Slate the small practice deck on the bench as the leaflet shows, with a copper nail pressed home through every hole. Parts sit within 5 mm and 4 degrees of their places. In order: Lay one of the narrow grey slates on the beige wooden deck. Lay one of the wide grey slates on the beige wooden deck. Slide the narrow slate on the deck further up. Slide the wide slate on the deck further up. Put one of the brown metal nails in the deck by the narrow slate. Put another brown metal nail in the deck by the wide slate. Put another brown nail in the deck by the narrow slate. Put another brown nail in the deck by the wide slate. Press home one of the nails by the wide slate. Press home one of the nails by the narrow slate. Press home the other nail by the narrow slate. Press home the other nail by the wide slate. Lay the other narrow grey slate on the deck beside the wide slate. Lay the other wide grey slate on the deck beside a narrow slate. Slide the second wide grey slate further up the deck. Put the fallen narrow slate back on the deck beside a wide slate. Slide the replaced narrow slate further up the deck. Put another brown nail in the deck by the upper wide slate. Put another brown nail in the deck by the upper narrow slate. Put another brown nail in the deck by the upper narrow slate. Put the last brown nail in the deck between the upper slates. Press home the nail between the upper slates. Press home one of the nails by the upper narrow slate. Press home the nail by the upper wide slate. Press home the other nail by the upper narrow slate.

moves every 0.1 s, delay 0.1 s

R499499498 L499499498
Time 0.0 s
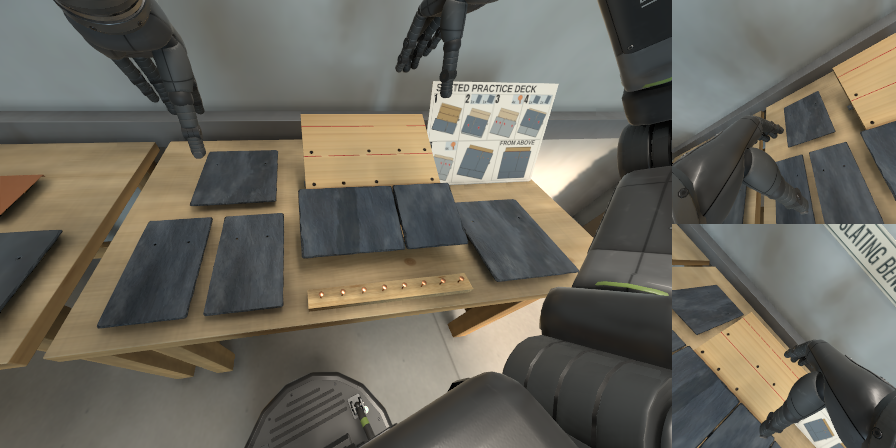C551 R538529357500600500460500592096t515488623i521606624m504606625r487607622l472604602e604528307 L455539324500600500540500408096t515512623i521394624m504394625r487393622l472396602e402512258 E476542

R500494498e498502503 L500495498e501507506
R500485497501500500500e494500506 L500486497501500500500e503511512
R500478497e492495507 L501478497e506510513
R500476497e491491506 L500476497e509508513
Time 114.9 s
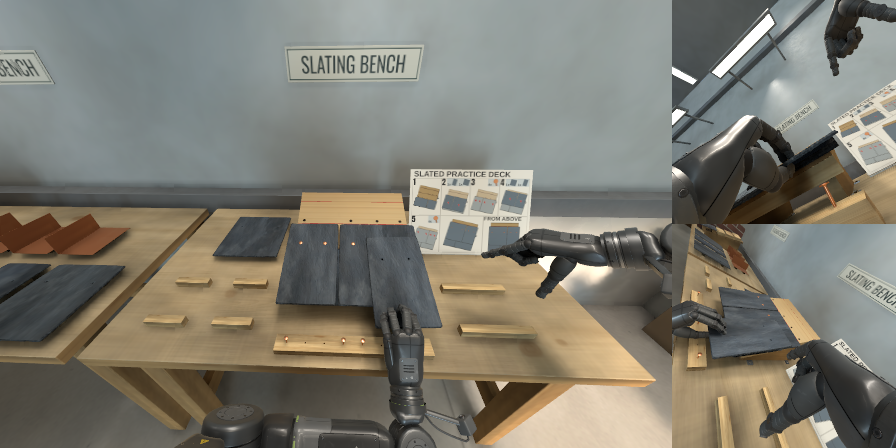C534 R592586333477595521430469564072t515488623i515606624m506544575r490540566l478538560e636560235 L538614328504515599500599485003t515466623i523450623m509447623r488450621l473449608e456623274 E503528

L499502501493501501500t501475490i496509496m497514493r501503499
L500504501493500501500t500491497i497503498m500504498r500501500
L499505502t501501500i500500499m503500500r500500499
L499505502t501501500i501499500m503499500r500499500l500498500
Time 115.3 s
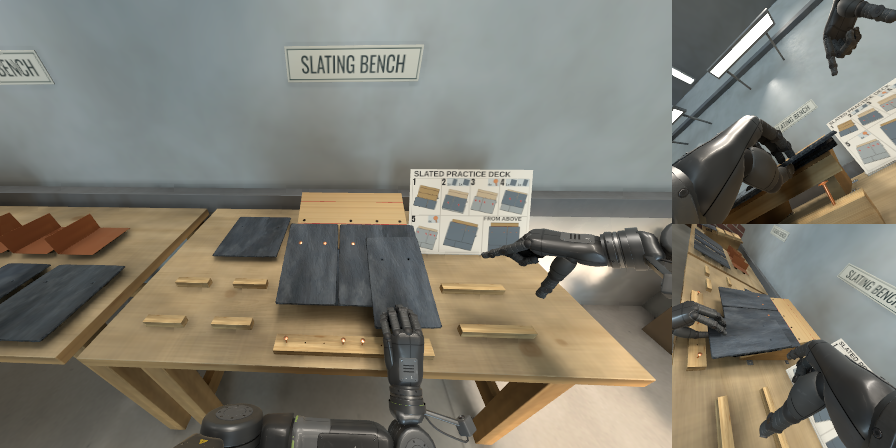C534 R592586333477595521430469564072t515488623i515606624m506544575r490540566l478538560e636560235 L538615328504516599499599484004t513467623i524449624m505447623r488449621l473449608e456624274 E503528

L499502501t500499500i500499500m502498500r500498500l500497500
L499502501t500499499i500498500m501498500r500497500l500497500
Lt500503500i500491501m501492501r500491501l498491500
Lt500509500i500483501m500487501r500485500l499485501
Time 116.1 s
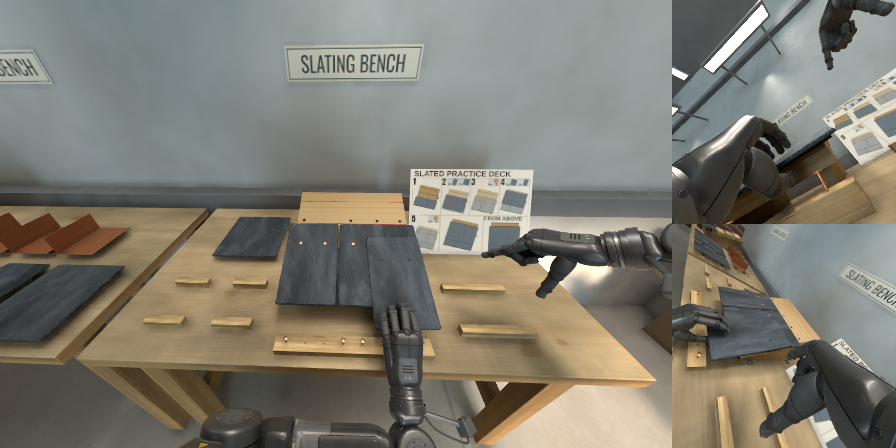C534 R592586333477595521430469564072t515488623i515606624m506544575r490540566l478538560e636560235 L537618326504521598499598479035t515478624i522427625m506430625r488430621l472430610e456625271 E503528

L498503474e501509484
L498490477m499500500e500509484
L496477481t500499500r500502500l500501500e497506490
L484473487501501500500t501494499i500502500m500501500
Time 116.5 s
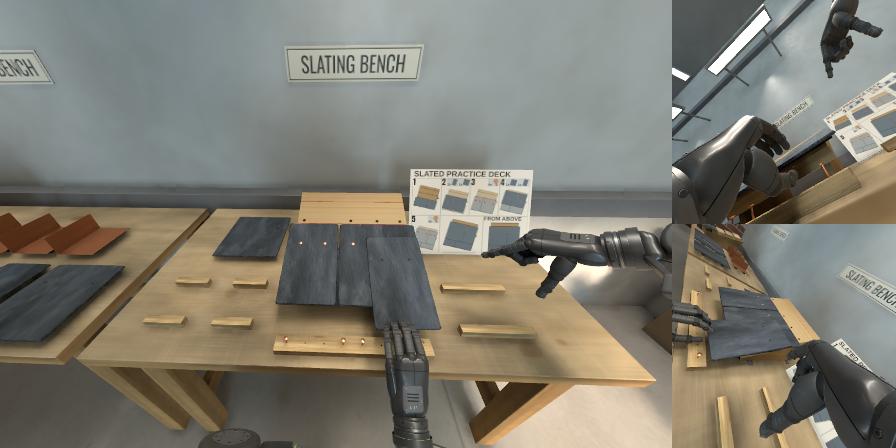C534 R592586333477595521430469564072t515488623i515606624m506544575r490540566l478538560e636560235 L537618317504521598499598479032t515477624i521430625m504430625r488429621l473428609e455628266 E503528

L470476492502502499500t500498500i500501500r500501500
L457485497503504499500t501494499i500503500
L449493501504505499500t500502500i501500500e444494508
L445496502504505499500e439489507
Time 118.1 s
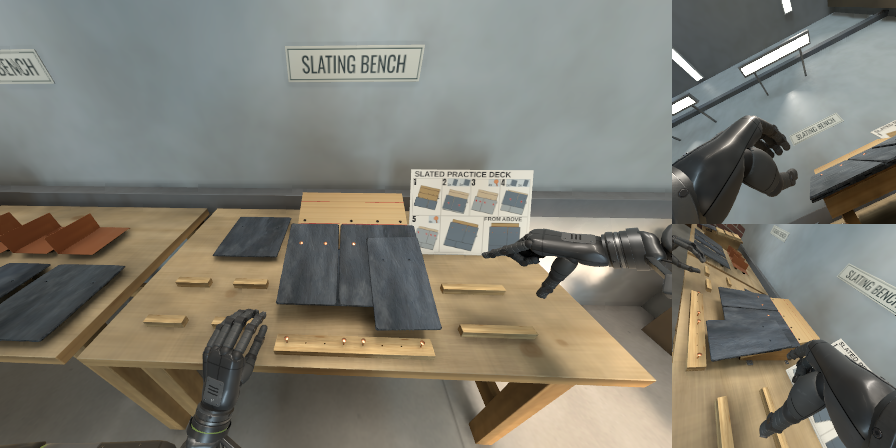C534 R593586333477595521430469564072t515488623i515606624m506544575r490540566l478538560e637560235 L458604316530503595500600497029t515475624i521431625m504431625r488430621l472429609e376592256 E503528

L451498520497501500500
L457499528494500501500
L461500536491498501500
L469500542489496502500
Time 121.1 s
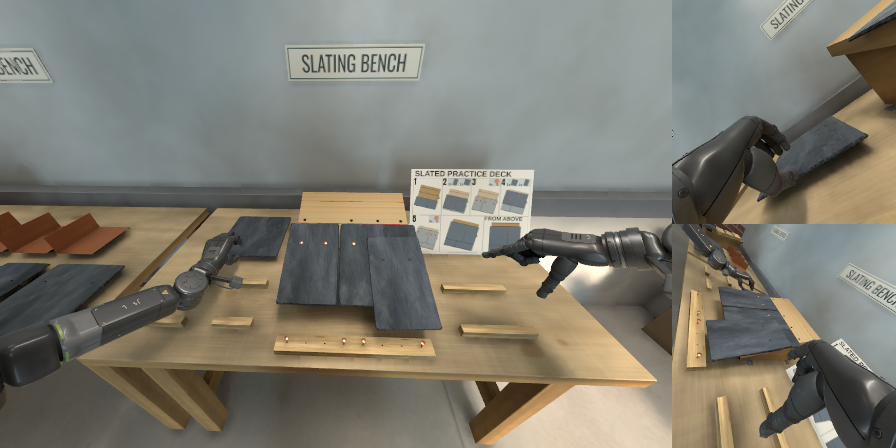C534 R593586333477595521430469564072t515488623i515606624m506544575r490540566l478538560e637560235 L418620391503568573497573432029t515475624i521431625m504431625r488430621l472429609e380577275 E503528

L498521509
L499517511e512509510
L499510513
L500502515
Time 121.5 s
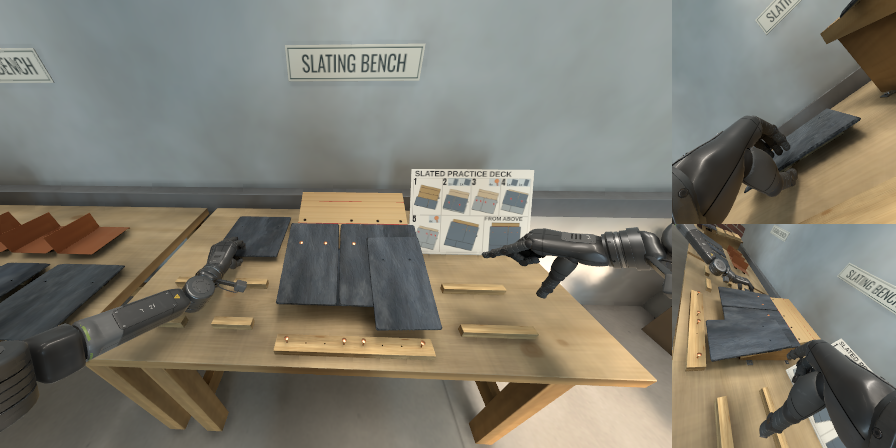C534 R593586333477595521430469564072t515488623i515606624m506544575r490540566l478538560e637560235 L417629397503568573497573432029t515475624i521431625m504431625r488430621l472429609e386583279 E503528

L501500515
L500498515
L500498509
hold
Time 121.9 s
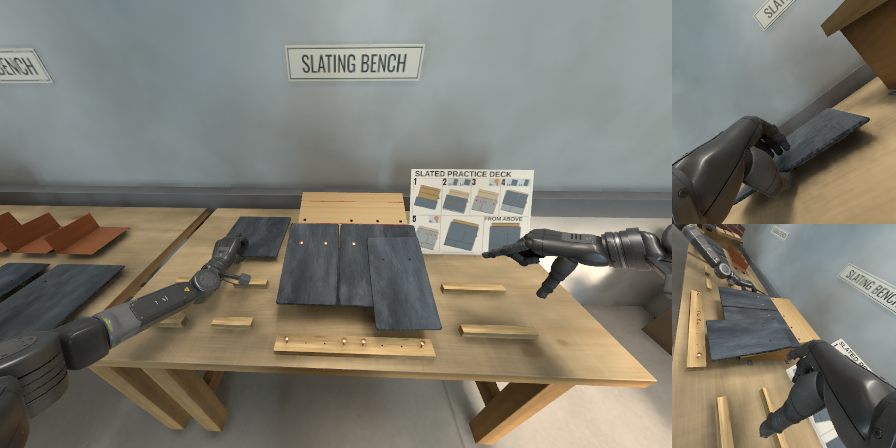C534 R593586333477595521430469564072t515488623i515606624m506544575r490540566l478538560e637560234 L418629402503568573497573432030t515476624i521431625m504431625r488430621l472429609e389584282 E503528

hold
Lt500501500i500502500m500502500r500502500l500503500
Li500505500m500505500r500504500l500505500
L499499499l500505500
Li500505500m500505500r500504500l500506500
Li500505500m500505500r500504500l500506500
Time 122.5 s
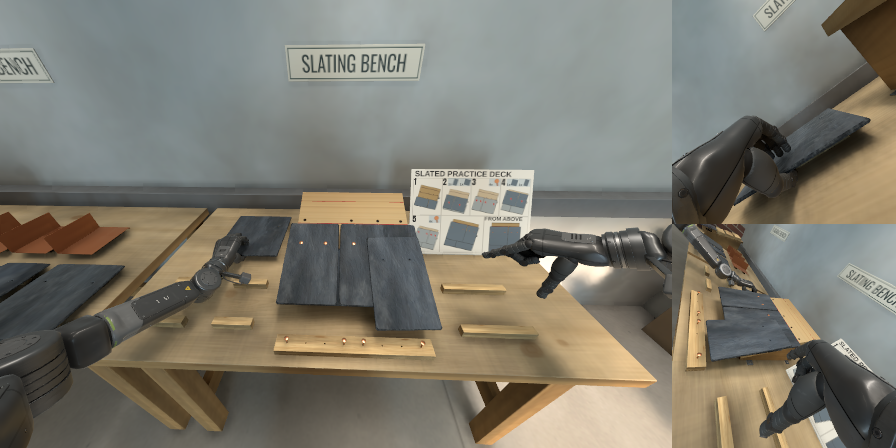C534 R593586333477595521430469564072t515488623i515606624m506544575r490540566l478538560e637560234 L418629402503568573497573432027t515477624i521435625m504435625r488433621l472433610e390584283 E503528

Li500505500m500505500r500504500l500506500
Li500505500m500505500r500504500l500506500
Li500505500m500505500r500504500l500506500
Li500505500m500505500r500504500l500506500
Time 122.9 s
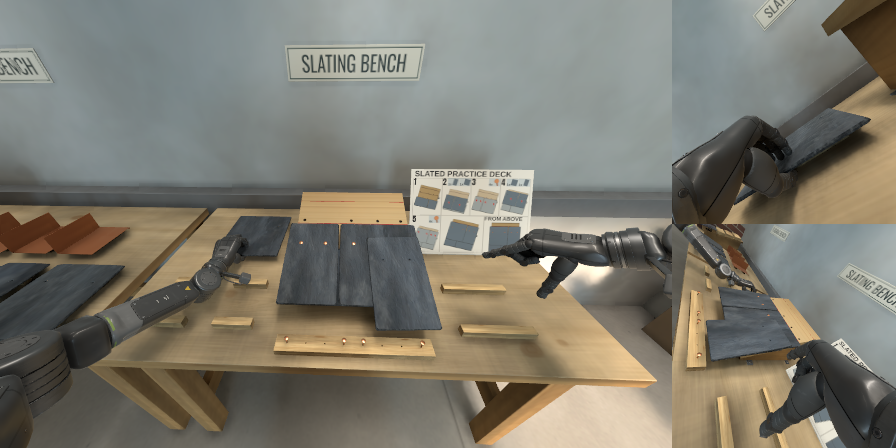C534 R593586333477595521430469564072t515488623i515606624m506544575r490540566l478538560e637560234 L418629402503568573497573432021t515477624i521441626m504441625r488439621l472441610e390585283 E503528

Lm500499500r500504500l500505500
Lt501483497i500507497m500504498r500507500l501502500
hold
Lt501483497i499508497m500506498r500506500
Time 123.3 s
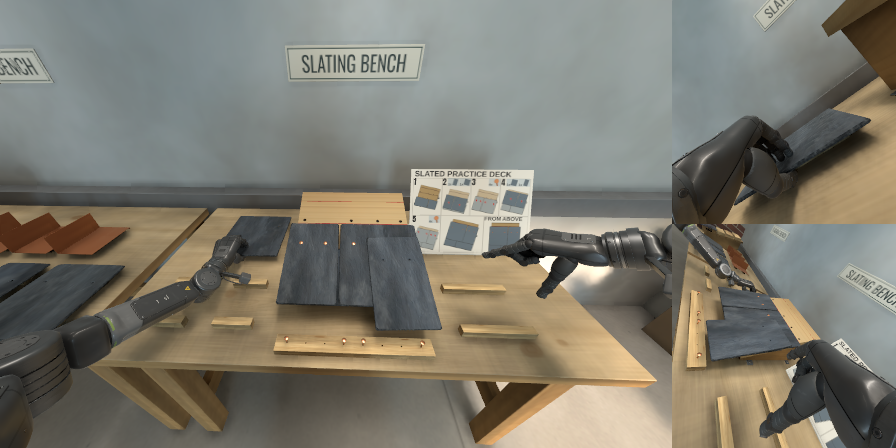C534 R593586333477595521430469564072t515488623i515606624m506544575r490540566l478538560e637560235 L418629403503568573497573432019t515477624i521444626m504442626r488444621l472447610e390585283 E503528

Li499508497m500508497r500502499l500501500
Lt501484496i499509497r500504498
Lt502483496
Lt502481495i499509496m501508496
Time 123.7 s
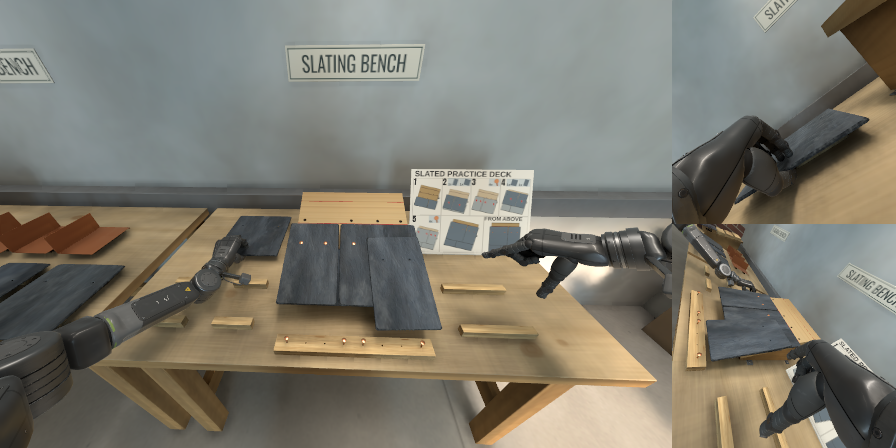C534 R593586333477595521430469564072t515488623i515606624m506544575r490540566l478538560e637560235 L418629402503567574497574433016t515474624i521445625m504442626r487446622l473447610e390585283 E503528

hold
Lt502480494i499510496m501509496r501503499
L499500500t502479494i500511496
Lt502478493
hold
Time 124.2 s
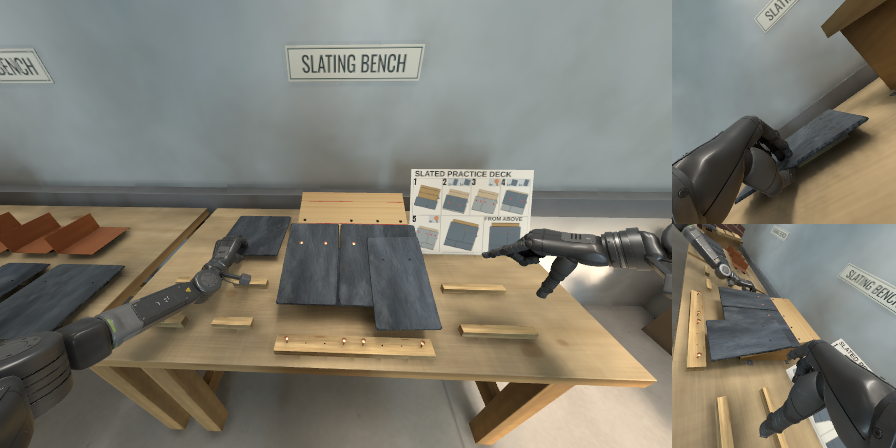C534 R593586333477595521430469564072t515488623i515606624m506544575r490540566l478538560e637560235 L418629403503567574497574433014t516473624i521445625m504442626r488446622l473447610e390585283 E503528

Lt501477493i499513495m500510496r500504498
Lt501476492m500511495
Lt502475492i499514494r501505498
L499495499501499499500
L498485497507499499500t502473491i499515494
L499475497512500499500
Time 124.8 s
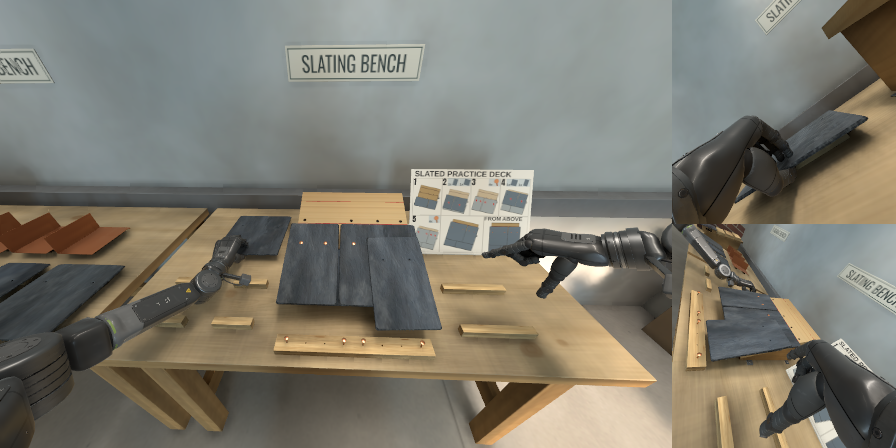C534 R593586333477595521430469564072t515488623i515606624m506544575r490540566l478538560e637560235 L418627402503564577497577436010t516470623i521446625m503443625r488447621l473447610e390586282 E503528

L498469500515500499500t502477491i499515493m501510495r500505497
L499467504515500499500t502477491i499519492m501512495r500505497l500503500e502498503
L499466507515500499500t502475490i498518492m501510497l500504500
L500466509515500499500t502473488i498518492r501503499
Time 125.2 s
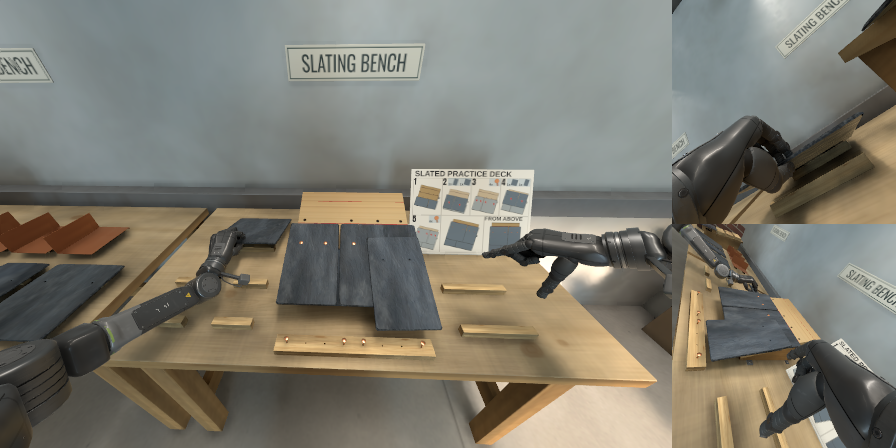C534 R593586333477595521430469564072t515488623i515606624m506544575r490540566l478538560e637560234 L418616403503548588498588452000t516465622i521450624m504449623r488450620l472448610e390587281 E503528

L500466510514500499500t503470487i499519492m501509497
L500463508513500499500t503468485i498519491m501509495l501502499
L499460504512499499500l502503498
L500459497510499499500t504466484i498520490m500509495r500504498l502505498
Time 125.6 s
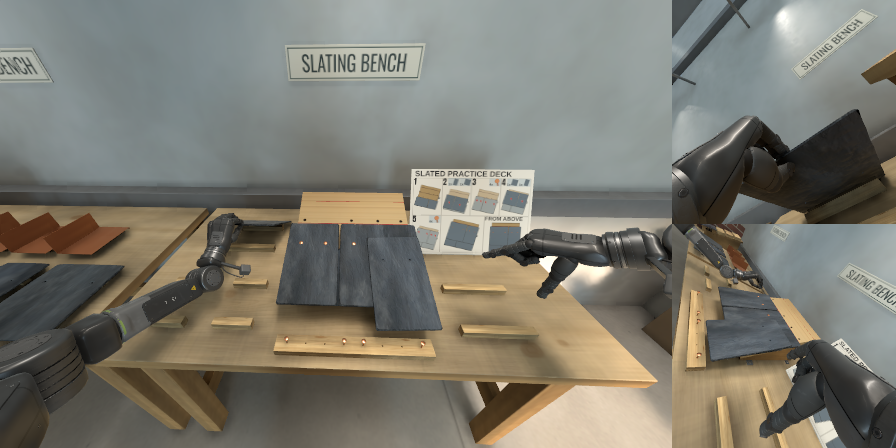C535 R593586332477595521430469564072t515488623i515606624m506544575r490540566l478538560e637560234 L418600408504528596499596472000t515466623i520452625m506451624r488450620l472448611e393585285 E503528

L501458489509499500500t504465483i498520489
L503459478508500500500t504464482i498522488r500502499e482488488
L506462465507501500500
L508466457
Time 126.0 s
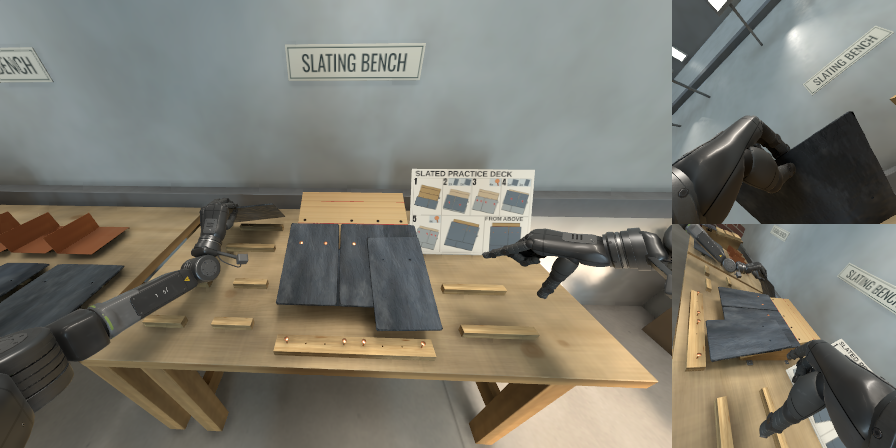C535 R593586332477595521430469564072t515488623i515606624m506544575r490540566l478538560e637560234 L418586404503520598499598480000t516467623i521450625m506453624r488452619l473451610e388582281 E503528

L509469454505501500500
L508470455505501501500
L508470455505501501500
L509469455t504463481i498524488m499507496r500500501l502502499e482484475
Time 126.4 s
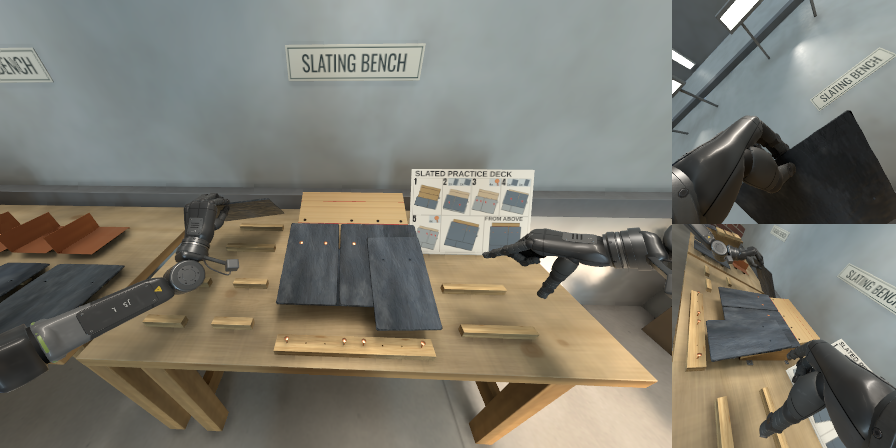C534 R593586332477595521430469564072t515488623i515606624m506544575r490540566l478538560e637560234 L422574386504516599498599484001t516467623i520450625m506453624r488452619l472451610e377577270 E503528

L509470454505501501500e484483476
L510470454505501501500e486484476
L513472456505501501500m501506496r500502499
L521474460505501501500
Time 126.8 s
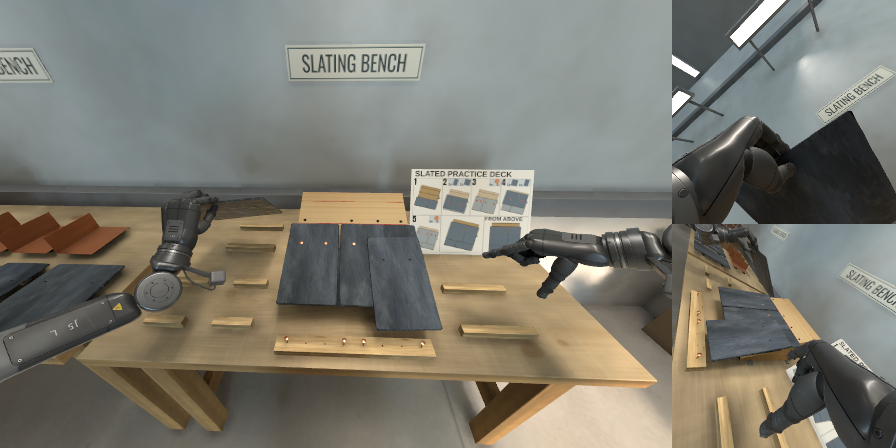C534 R593586333477595521430469564072t515488623i515606624m506544575r490540566l478538560e637560234 L426561365505513599496599487001t516467623i521449626m503453624r488452620l473451610e368569256 E503528

L533481465504502501500
L544487473503502502500
L551493481503502502500i497526486m502505497l500502499
L554496486e520518537
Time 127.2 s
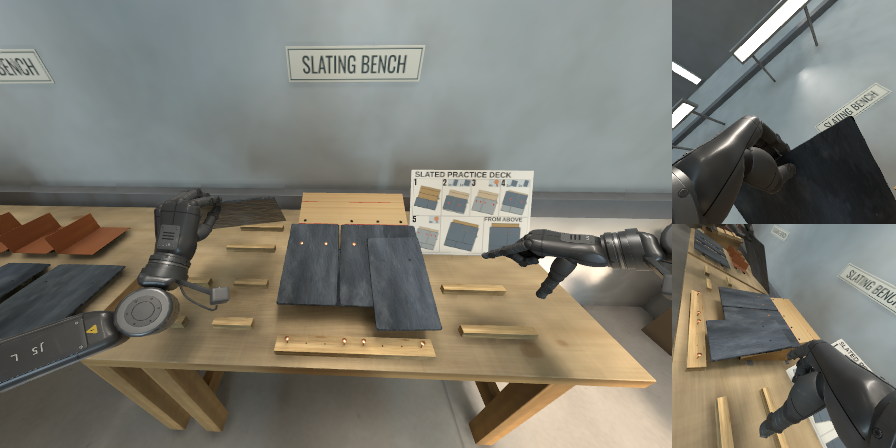C534 R593587333477595521430469564072t515488623i515606624m506544575r490540566l478538560e637560235 L441555352507512599494599489003t516468624i521447626m503453624r488453619l473451609e371571260 E503528

L555497487503502502500e526519541
L555497487e529519541
L553498486503502502500e534520539
L552497486504502502500e538519537
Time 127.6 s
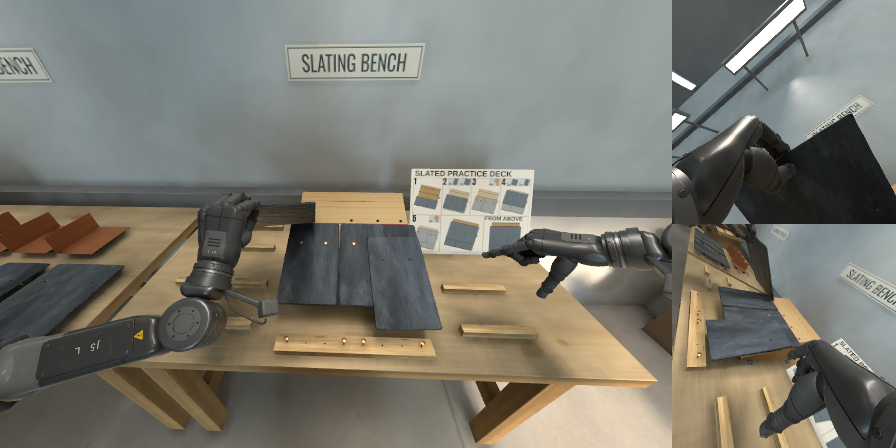C534 R593586333477595521430469564072t515488623i515606624m506544575r490540566l478538560e637560234 L461555347508511599492599490002t516468624i521449625m504453624r488453619l473451609e379577273 E503528

L551498487504502502500e541519535
L543497489t503461481i497525487m500504498l500502499e538514529
L532498491503501501500
L519497493
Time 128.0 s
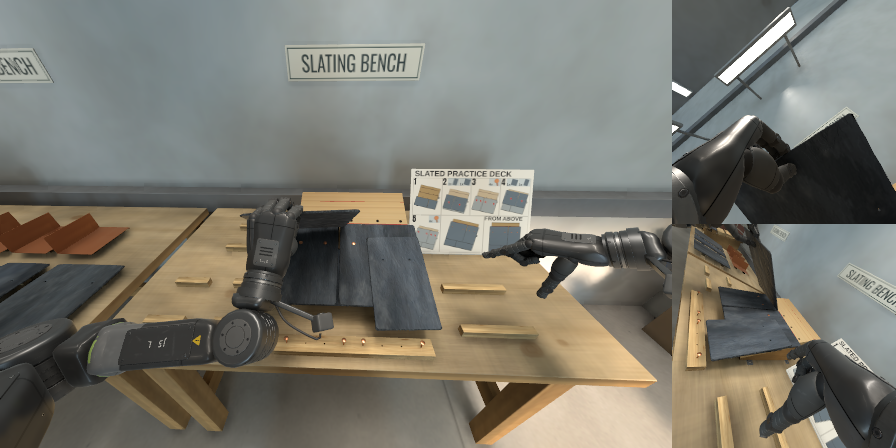C534 R593586333477595521430469564072t515488623i515606624m506544575r490540566l478538560e637560234 L482555342510510599489599491002t516468624i521449626m504453624r488453619l472451609e395584288 E503528

hold
L500497498
hold
hold
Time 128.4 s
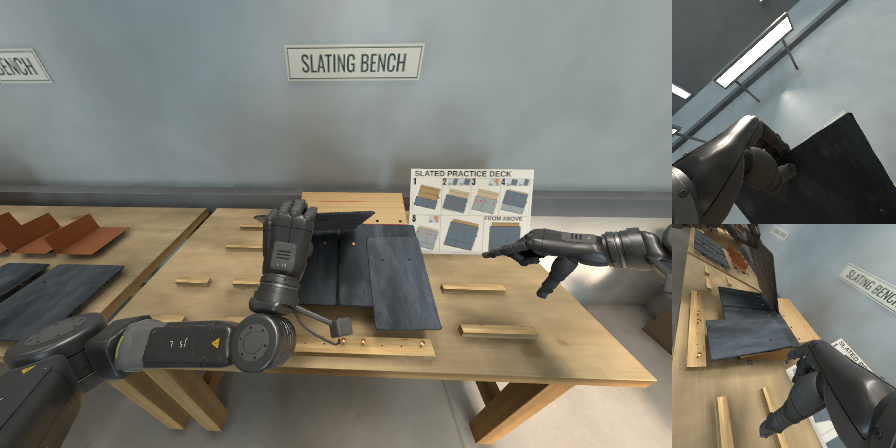C534 R593586333477595521430469564072t515488623i515606624m506544575r490540566l478538560e637560234 L487555341510510599488599492002t516468624i521448626m504453624r488453619l472451609e400586291 E503528

hold
Li497526486l502502499
L499496498
hold
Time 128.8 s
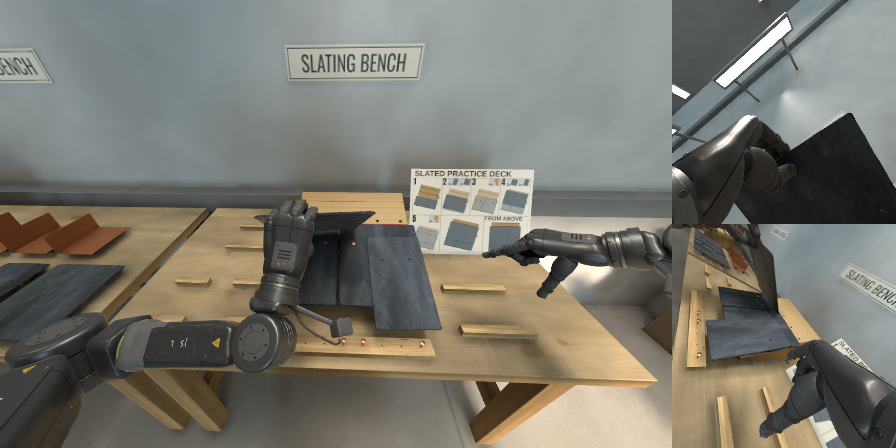C534 R593586333477595521430469564072t515488623i515606624m506544575r490540566l478538560e637560234 L488555341510510599488599492002t516468624i521448626m504453624r488453619l472451609e400586291 E503528

hold
hold
L498497498502502498500
L497496498502504497500
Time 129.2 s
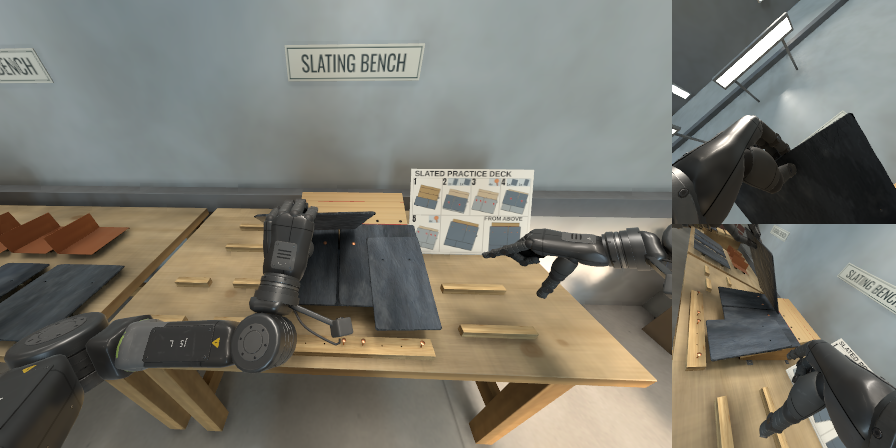C534 R593586333477595521430469564072t515488623i515606624m506544575r490540566l478538560e637560234 L488554341511510599488599492002t516468624i521449626m504453624r488453619l472450609e400586291 E503528

L497497498503505496500
L497499499503505496500t502461480m501503498l502502499
L498503498
L498508496
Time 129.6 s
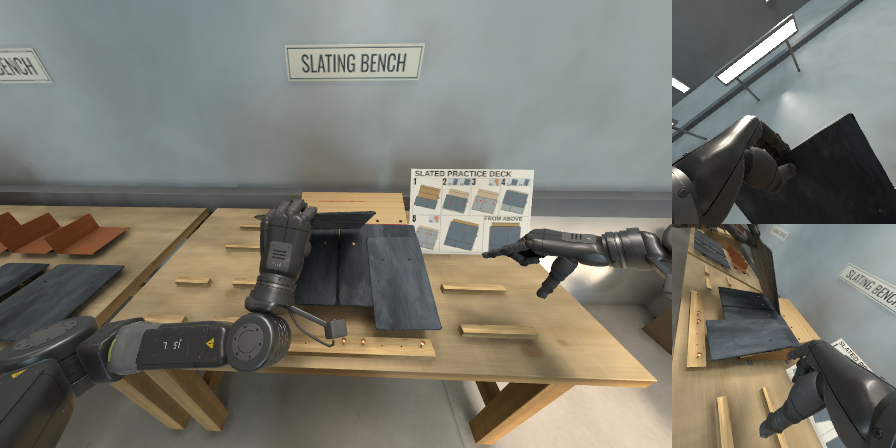C534 R593586333477595521430469564072t515488623i515606624m506544575r490540566l478538560e637560234 L487555341517509598492599492002t516468624i521449625m504453624r488453619l472450609e398586289 E503528

L499513492502500499500
L498516489e500509495
L498520485502499498500e501511494
L498525484501499498500
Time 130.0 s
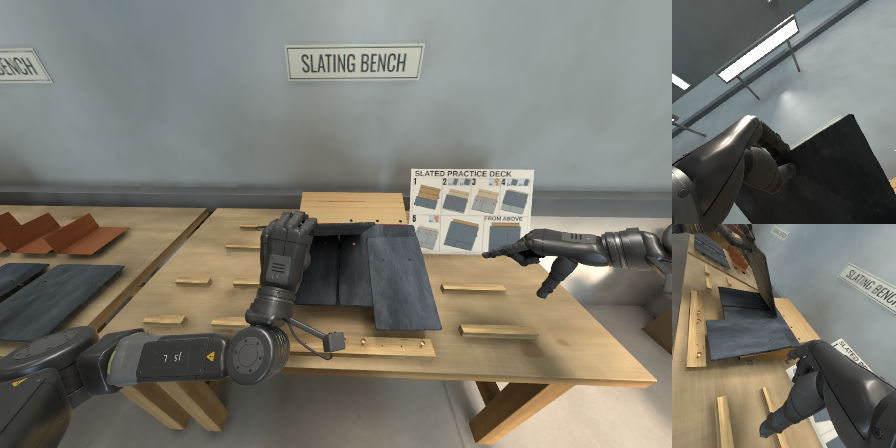C534 R593586333477595521430469564072t515488623i515606624m506544575r490540566l478538560e637560234 L487560338518509598493599492002t516468623i521450625m505453624r488453619l473450609e397589287 E503528

L499529484500499498500
L499533486500498498500i497522488
L499535488500498498500e504519490
L500536489499498499500i498520489e504517490
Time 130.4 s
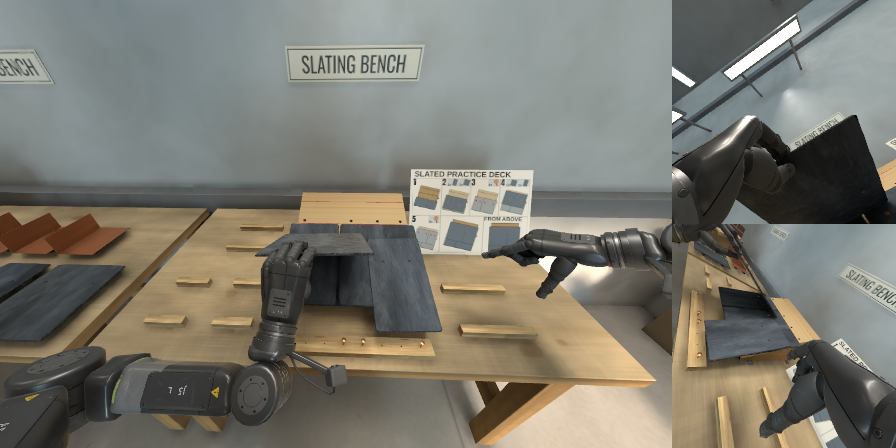C534 R593587333477595521430469564072t515488623i515606624m506544575r490540566l478538560e637560235 L487574331516509598497600492000t515467623i521453624m505453624r488452620l473451609e398599282 E503528

L499536492499498499500e505516490
L499537494499498499500e505516490
L499536497498498499500e504514491
L500535500497499500500i498520489r501503499l499500500e504512492
